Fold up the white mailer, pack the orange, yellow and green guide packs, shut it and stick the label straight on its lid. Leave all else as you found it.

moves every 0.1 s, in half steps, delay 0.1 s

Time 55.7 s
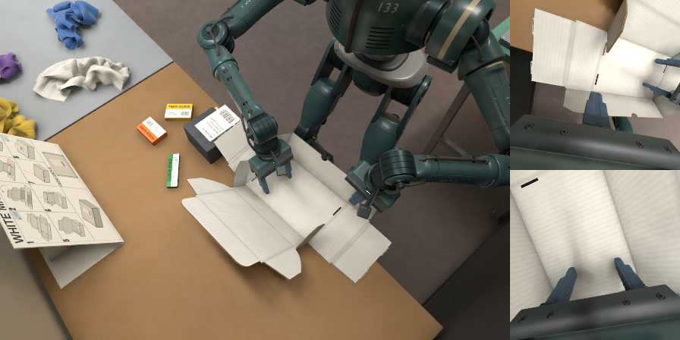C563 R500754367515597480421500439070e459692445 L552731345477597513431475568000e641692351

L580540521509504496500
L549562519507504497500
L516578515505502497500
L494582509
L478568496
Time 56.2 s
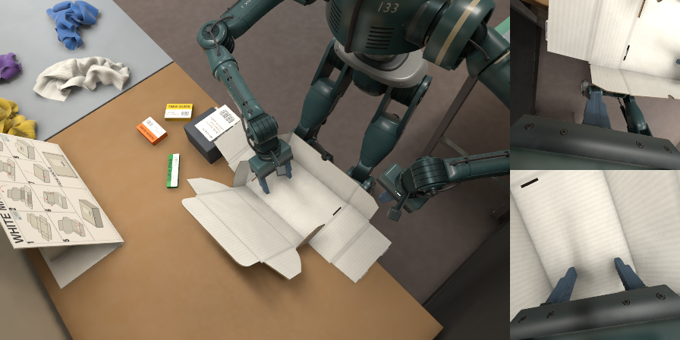C563 R500754367515597480421500439070e459692445 L567743350480596519432473568000e651689356

L471544480e468526488
L464510465
L459484458
L452472463
L444470471
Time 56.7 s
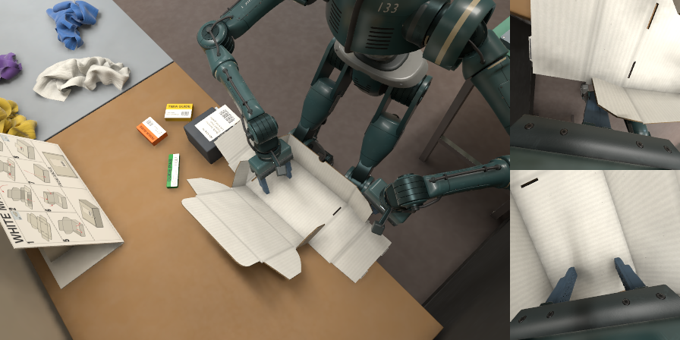C563 R500754367515597480421500439070e459692445 L559751345481596519432473568000e643696353

L438474484
L433478500
L434486516
L440492527
L450500541502500498500
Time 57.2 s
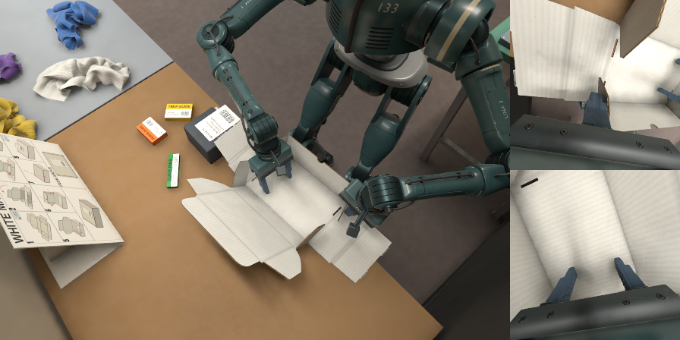C563 R500754367515597480421500439070e459692445 L544744343481596519432473568000e627700349

L460506552505502497500
L474512552
L487516548502500498500
L498520542
L500516533
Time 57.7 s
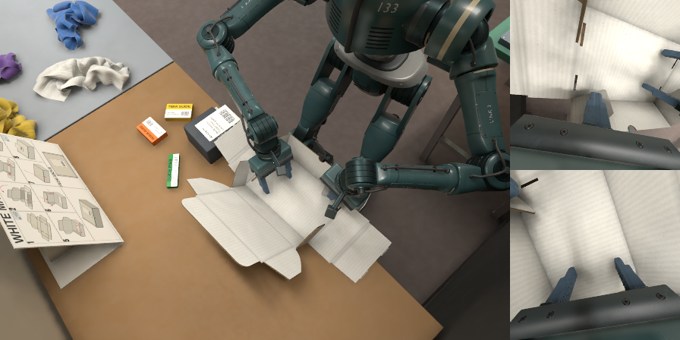C563 R500754367515597480421500439070e459692445 L535746357483596521432473568000e619705349

L493494507
L484468479
L480446464
L483432460
L490428466
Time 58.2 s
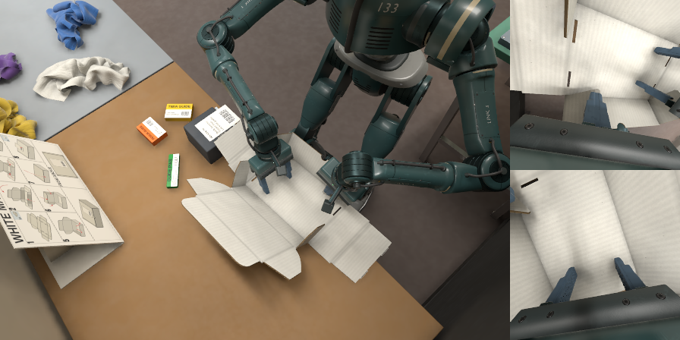C563 R500754367515597480421500439070e459692445 L533741356483596521432473568000e616703348

L495434473
L499462484
L499486492
hold
hold
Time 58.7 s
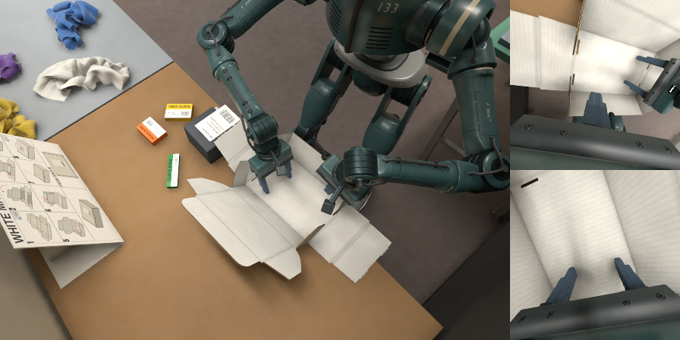C563 R500754367515597480421500439070e459692445 L531727350483596521432473568000e612698345

hold
hold
L524498478
L553492455
L574488439502500502500
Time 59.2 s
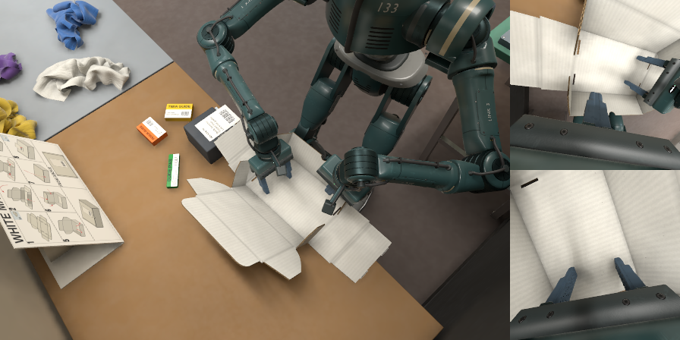C563 R500754367515597480421500439070e459692445 L533727349483596521432473568000e614697345

L582490432501500504512e576472506
L581504434502498511500
L578518441505494517522
L570530454506492523500
L555538466505492527518
